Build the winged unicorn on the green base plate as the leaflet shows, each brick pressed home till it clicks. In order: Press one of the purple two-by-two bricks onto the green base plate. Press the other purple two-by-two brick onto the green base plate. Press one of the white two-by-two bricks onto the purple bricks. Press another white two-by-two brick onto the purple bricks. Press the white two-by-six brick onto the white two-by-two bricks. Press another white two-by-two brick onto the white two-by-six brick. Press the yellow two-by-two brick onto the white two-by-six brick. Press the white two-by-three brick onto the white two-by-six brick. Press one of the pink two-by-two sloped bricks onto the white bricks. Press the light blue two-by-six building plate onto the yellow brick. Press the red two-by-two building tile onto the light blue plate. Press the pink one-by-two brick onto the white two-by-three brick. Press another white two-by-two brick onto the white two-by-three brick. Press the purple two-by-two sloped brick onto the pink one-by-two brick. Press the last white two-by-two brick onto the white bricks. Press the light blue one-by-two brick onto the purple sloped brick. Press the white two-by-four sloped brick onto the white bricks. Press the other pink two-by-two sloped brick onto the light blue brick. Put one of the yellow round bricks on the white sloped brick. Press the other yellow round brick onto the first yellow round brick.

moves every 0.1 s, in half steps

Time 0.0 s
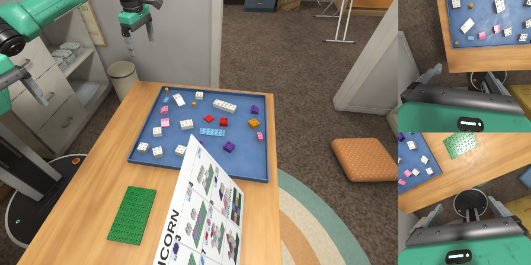C550 R405576328499600500459499409110e351533255 L448592438500600500459500409110e390556508

R497498500 L497498500
B500501496
B501504487
R497498497 B502509474
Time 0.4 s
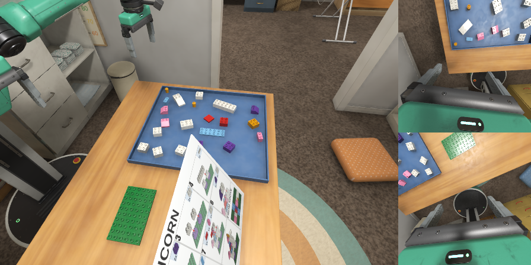C550 R404576326499600500457499410110e349533255 L450592435500600499457500410110e392556507

B503513461
L503502500 B505516450
B507519440
B508522432
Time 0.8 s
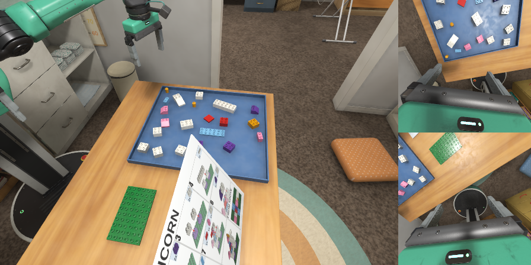C550 R397575314500600500443500418110e335533254 L460591414501600499443500418110e414556497

B507523428
B506524427
B504525428
B503524429
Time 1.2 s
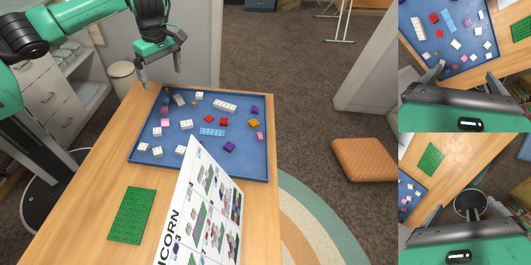C550 R390576300499600500426499433110e315533255 L473592383500600500426500433110e446556474

B503522433
B503520438
B503517447
B503514457
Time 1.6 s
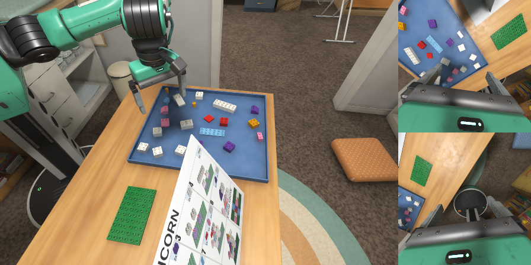C550 R380576291499600500416500446110e297533260 L476592360500600500416500446110e466556450

B502510469
B501506482
hold
hold
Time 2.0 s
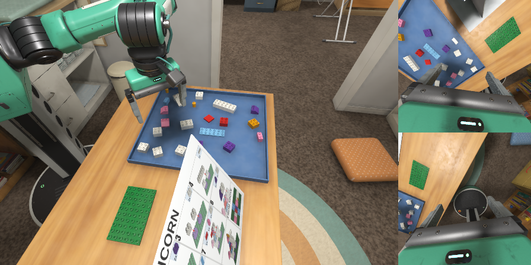C550 R376575288499600500413500451110e291533263 L476592351500600500413500451110e472556441

hold
R504504498
hold
hold
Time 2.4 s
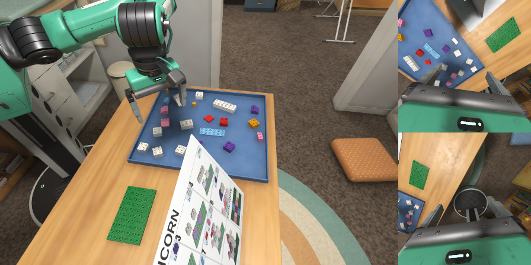C550 R376576288499600500413499451110e291533263 L476592351500600499413500451110e472556441

hold
L513522501500498500460
L526542505500496500460
L546558510500492500460
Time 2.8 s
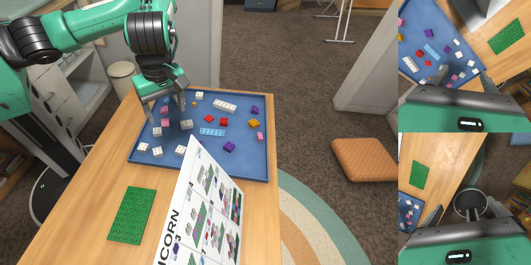C550 R376576288499600500413500451110e291533263 L479597351500600499414500449070e472558442

L563566512500486500467
L578572516500484500500
L587576518500482500500
L591580519500480500500
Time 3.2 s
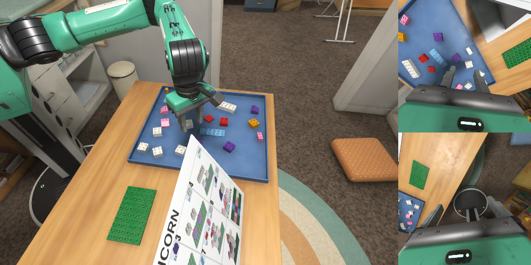C550 R376576288499600500413499451110e291533263 L494610355500600499420499440046e472562444

L591582519501482499500
L591582519501482499500
L590578518500482500500
L583574517500482500500
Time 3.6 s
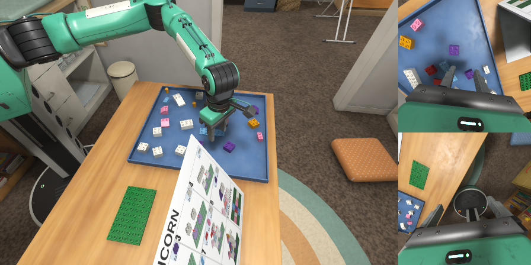C550 R376576288499600500413499451110e291533263 L515629359499600500430499428046e473564440

L571570514501486499500
L551560509500490497500
L531546505499494499500
L516526501
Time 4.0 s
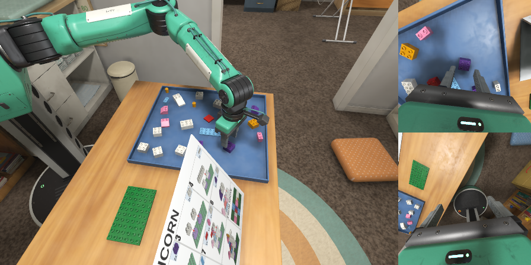C550 R376576288499600500413499451110e291533263 L525640361500600500436500424046e475565435

hold
hold
hold
hold
L504506498
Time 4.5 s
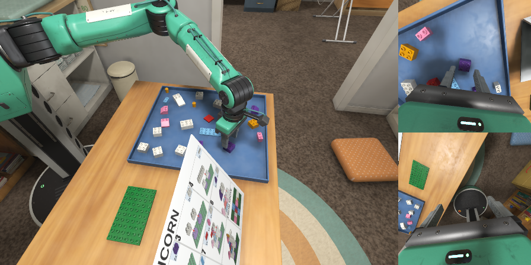C550 R376576288499600500413499451110e291533263 L525640361500600500435500424046e475566435

L507508498
L506508497
hold
hold
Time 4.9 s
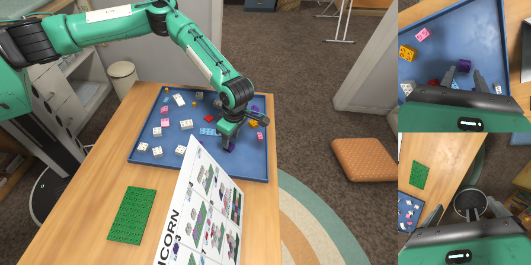C550 R376576288499600500413499451110e291533263 L525641361500600500435500424046e475566434

L504508498
L504520498
L506534497500498500500
L504542498
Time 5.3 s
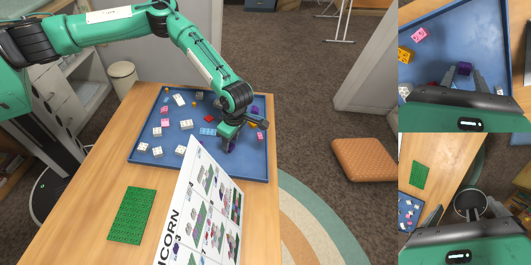C550 R376576288499600500413499451110e291533263 L526645361500600500436500423046e475566433

L504542498
L503528500e499512510
hold
hold
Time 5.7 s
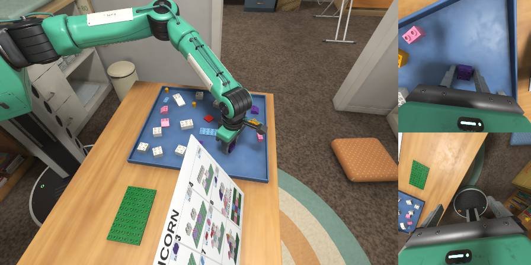C550 R376576288499600500413499451110e291533262 L525650361500600500436500423046e476568432

L504504498500500500460
L504504498501500501460
L503504500501500501460
hold
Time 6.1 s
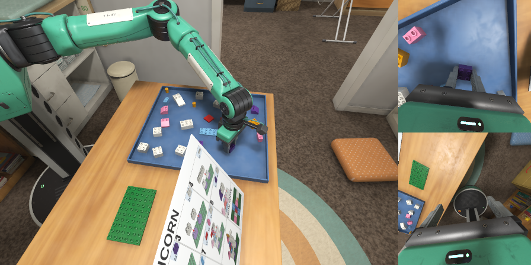C550 R376576288499600500413499451110e291533262 L526649361500600500436500423031e476568432

hold
hold
L504490498
L503472497
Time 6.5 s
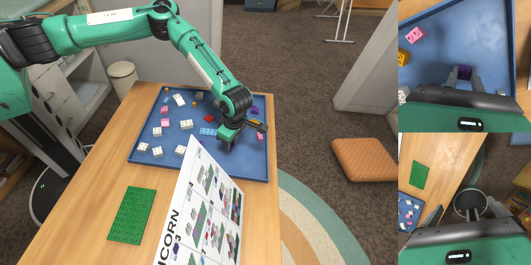C550 R376576288499600500413499451110e291533262 L526647361500600500436500423031e476568432

L499464499
L493464499500502500500
L472472498500510500500
L445480498500516500500
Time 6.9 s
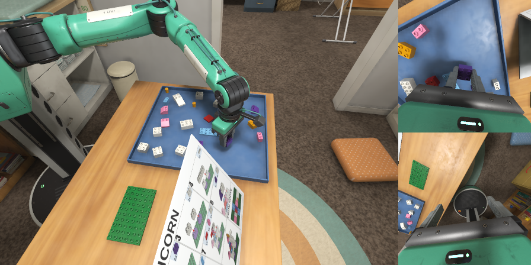C550 R376576288499600500413499451110e291533262 L520639361501600500432501426031e475567437

L416488493500524503500
L395494487500532503500
L383500476501534501500
L378502466501536501500
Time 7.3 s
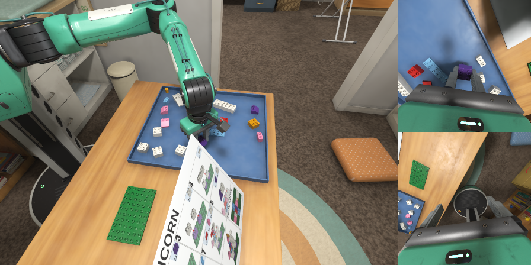C550 R376576288499600500413499451110e291533262 L496637357501600501417501444031e472569444

L382504453500536503500e501490490
L388508442500536503500e510482466
L397510429500536503500e516480439
L405512417500536503500e518476419
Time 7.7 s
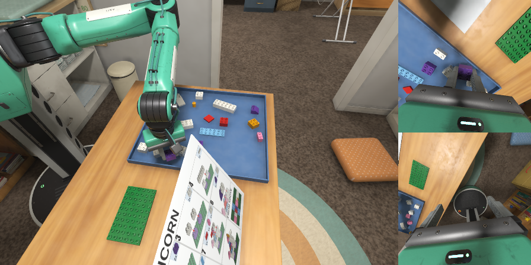C550 R376575288499600500413499451110e291533263 L472638344501600501405501469031e475566436

L414512404499536501500e516472398
L424514397499536501500e511474382
L437516389499538501500e504478370
L448518386499536501500
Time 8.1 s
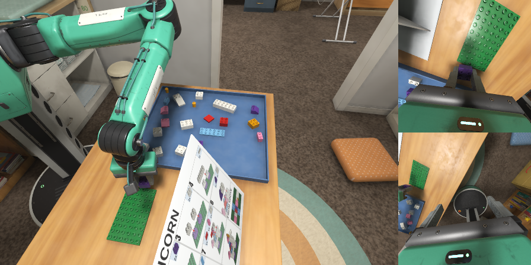C550 R376576288499600500413499451110e292533263 L455640321500600501400500497031e477561411

L459520394500532500500
L471520408500528500500
L483518433499520501500
L494516459497512500500
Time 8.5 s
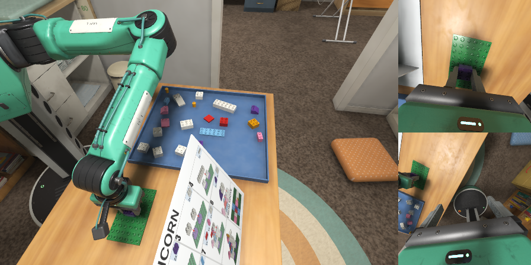C550 R376576288499600500413499451110e292533263 L449644303500600501401500515031e475561389

L501510482
L503504494500500500500
hold
hold
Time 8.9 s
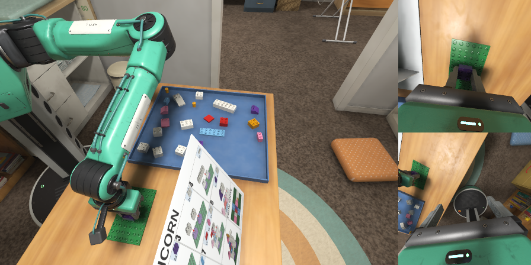C550 R376576288499600500413499451110e292533263 L449644302500600500401500516031e474562387

L499512499
L494520497499500501500e497494492
L494520497e497498489
L498514496e498502493
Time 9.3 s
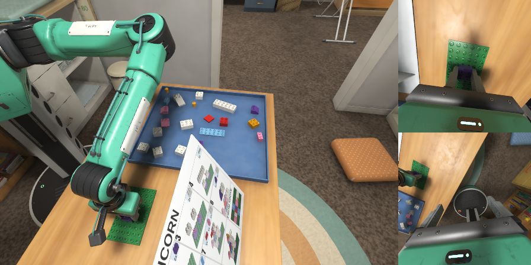C550 R376575288499600500413499451110e292533263 L447647302500600500401500516031e474562386

L503514494e497500489
L503514494
L503510497
hold
hold
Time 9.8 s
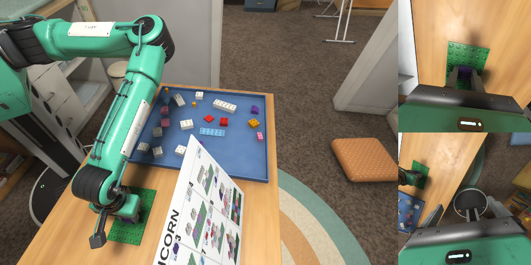C550 R376576288499600500413500451110e292533263 L447648301500600500401500516031e474563385

L503500503
L503496506
L503498503
L501506499
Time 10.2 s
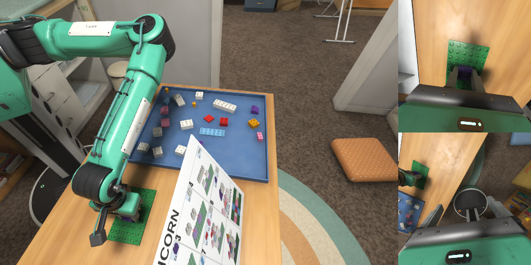C550 R376576288499600500413499451110e292533263 L448647302500600499401500516031e474563386

L501510496
L503512494
L503510497
hold
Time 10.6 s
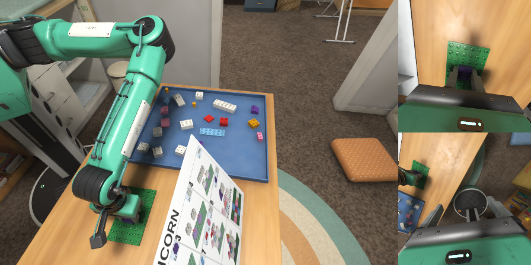C550 R376576288499600500413499451110e292533263 L447648301500600499401500516031e474563385

hold
L503512500
L504518498
L504524501
L504524501
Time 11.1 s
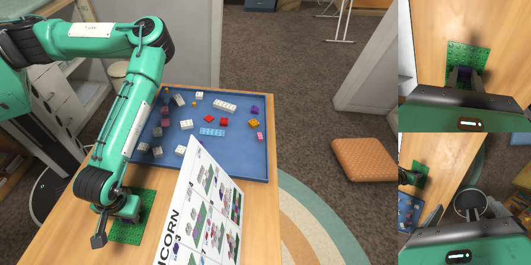C550 R376575288499600500413500451110e292533263 L447649301500600499401500516031e474564385

L504524501
hold
hold
L503516500
L504508498500500500510
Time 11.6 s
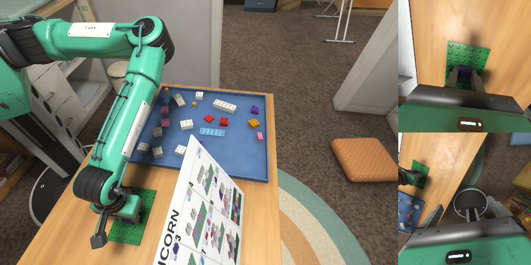C550 R376576288499600500413499451110e292533263 L447649301500600499401500516031e474564385

L504506498500500500509
hold
hold
L501502499
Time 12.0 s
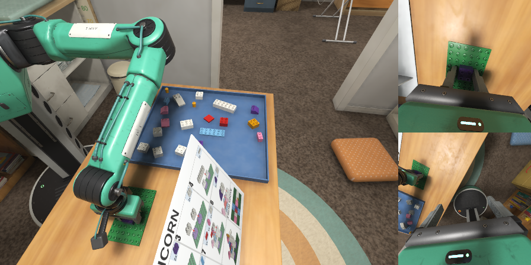C550 R376576288499600500413499451110e292533263 L448649301500600499401500516040e474564385

L501488499
L503472500
L503462503e500472511
L506462508500500500506e501472514
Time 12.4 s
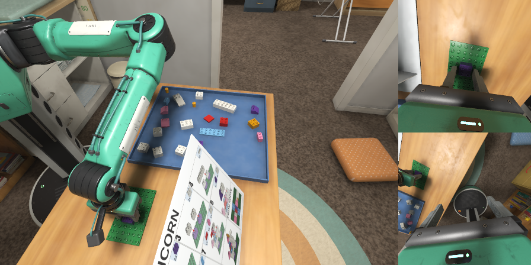C550 R376576288499600500413499451110e292533263 L448644301500600499401500516040e474561386

L517470529501498501500e505480532
L526482554e512490560
L541490582e514496587
L556496601500498500500e512502610
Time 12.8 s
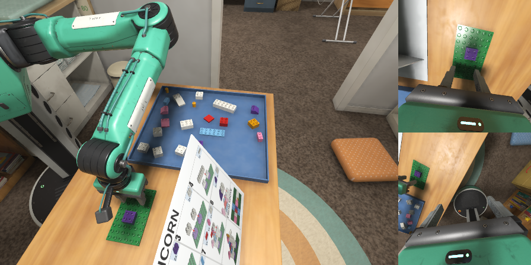C550 R376576288499600500413500451110e292533263 L453638313500600499401500515046e476560400

L568502609500496500500e506508620
L572506611
L579506606503498500500
L587508600503496500500
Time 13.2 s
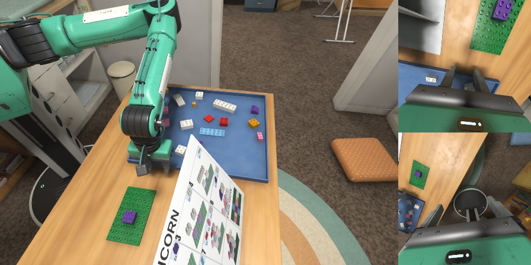C550 R376576288499600500413500451110e291533263 L466638334500600499401500513046e476564427

L593510594
L597510590501496501500
L591510579
L580510564501498499500
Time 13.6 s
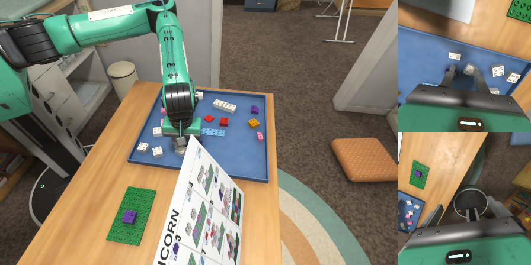C550 R376576288499600500413500451110e291533263 L486639355499600499401499510046e472570446

L560510542
L538510524
L519506509
hold
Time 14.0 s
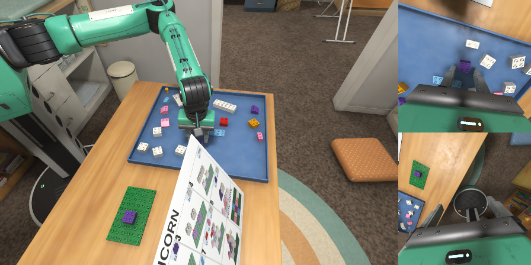C550 R376576288499600500413499451110e291533263 L497640363500600500401500510046e471571449

hold
hold
L501524501
L503542503
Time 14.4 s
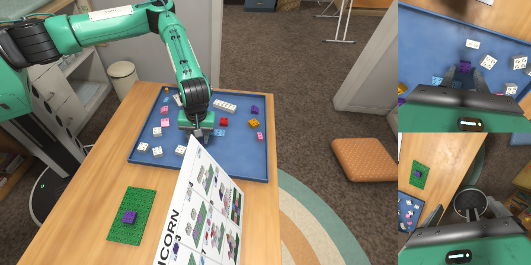C550 R376576288499600500413499451110e291533263 L497643363500600500401500510046e471571449

L503548503
L501544501e500498500
L503528500e499496501
Le497498506
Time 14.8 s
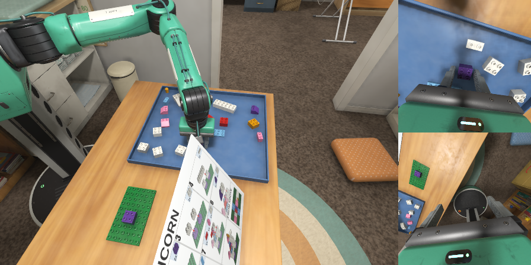C550 R376576288499600500413499451110e291533262 L498649364500600500400500510046e471571448

hold
L501504499500500500460
L501504499500500500460
L501504499500500500460
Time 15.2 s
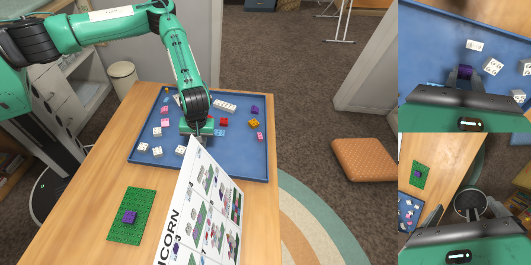C550 R376576288499600500413499451110e291533262 L497649364500600500400500510031e471571448

hold
L504504498
hold
hold
hold
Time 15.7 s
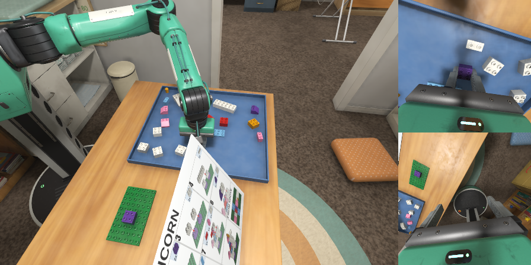C550 R376576288499600500413499451110e291533262 L497649363501600500400501510031e471571448

L501488499
L501470499
L500462497
L493464496
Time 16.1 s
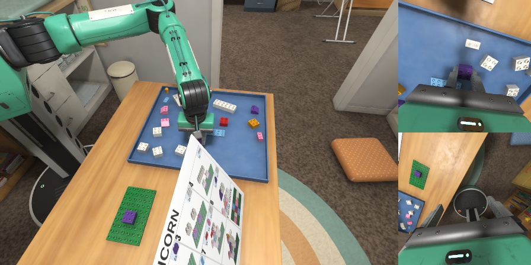C550 R376576288499600500413499451110e291533262 L497643363501600500401501510031e471571449

L473472485
L448484471
L423492450501502501500
Re486500498 L406498434500504503500e515480457
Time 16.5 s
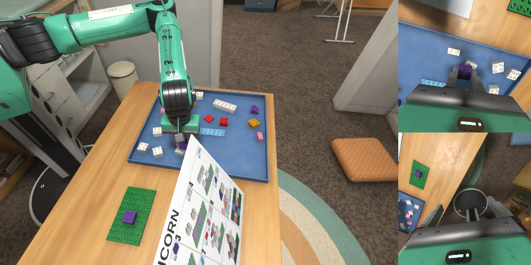C550 R376576288499600500413499451110e291533262 L483638355501600500401501511031e472570447

L401504421499504501500e519468436
L405504411499504501500e521468416
L410508403500504500500
L418512397500504500500
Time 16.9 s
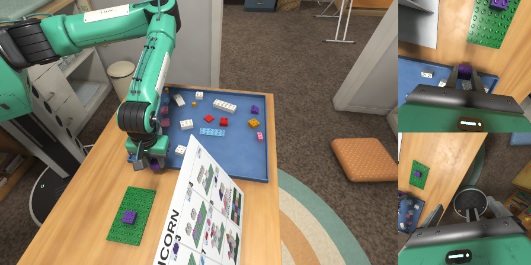C550 R376576288499600500413499451110e291533263 L464638338501600500401501513031e476563428

L431514401499504501500
L449514411
L469514436499502501500
L483512460e497490453
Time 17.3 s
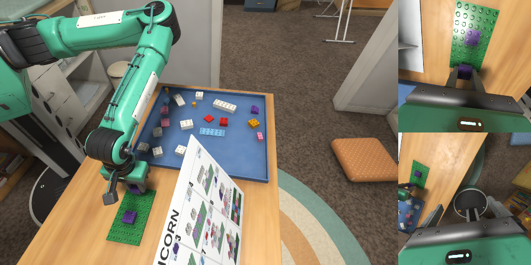C550 R376576288499600500413499451110e292533263 L451641319500600500401500516031e477561406

L494508480
hold
hold
hold
L503512500
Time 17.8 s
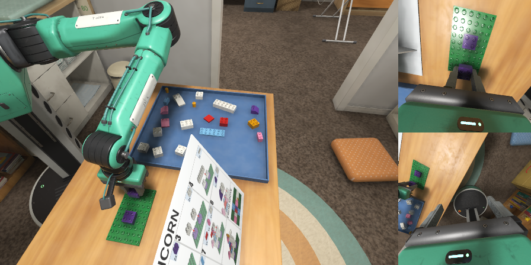C550 R376576288499600500413499451110e292533263 L450641318500600500401500516031e477561403

L504522501501502501500
L504530498
L503534494
L501528493
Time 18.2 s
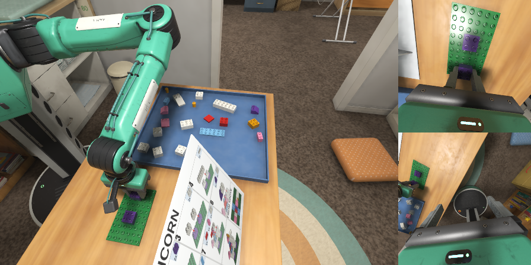C550 R376576288499600500413499451110e292533263 L450646317500600501401499517031e477563401

L501518496
hold
hold
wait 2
L503512500
